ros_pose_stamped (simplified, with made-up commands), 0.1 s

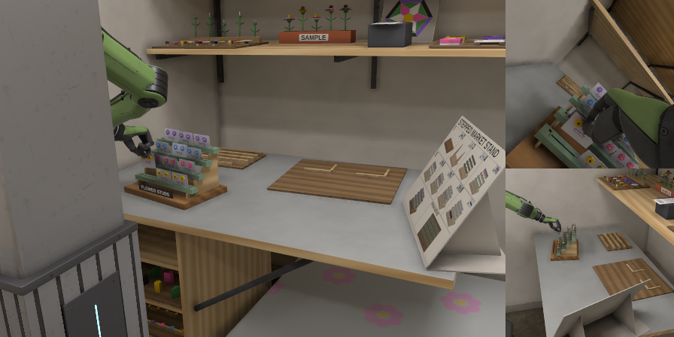R 256 -671 128, -22 -35 -91, -8 -92 38, 0, tips 21 48 120, 21 59 125, 6 34 78, -10 33 67. Base. Camera -786 540 559, 45 -84 -30, -89 -46 -3
pose: {position: {x: 0.2560, y: -0.6712, z: 0.1279}, orientation: {x: 0.976, y: -0.058, z: -0.099, w: 0.187}}
gripper: {position: 0.0000}
thumb: {thumb_x: 0.0209, thumb_y: 0.0481, thumb_z: 0.1202}
index: {index_x: 0.0205, index_y: 0.0591, index_z: 0.1250}
middle: {middle_x: 0.0056, middle_y: 0.0337, middle_z: 0.0782}
ring: {ring_x: -0.0097, ring_y: 0.0329, ring_z: 0.0668}
base: {forward: 0.0000, left: 0.0000, turn_left: 0.000}

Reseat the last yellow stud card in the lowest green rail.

pose: {position: {x: 0.2559, y: -0.6716, z: 0.1042}, orientation: {x: 0.975, y: -0.058, z: -0.099, w: 0.188}}
gripper: {position: 0.0003}
thumb: {thumb_x: 0.0213, thumb_y: 0.0534, thumb_z: 0.1184}
index: {index_x: 0.0203, index_y: 0.0531, index_z: 0.1229}
ring: {ring_x: -0.0098, ring_y: 0.0331, ring_z: 0.0665}
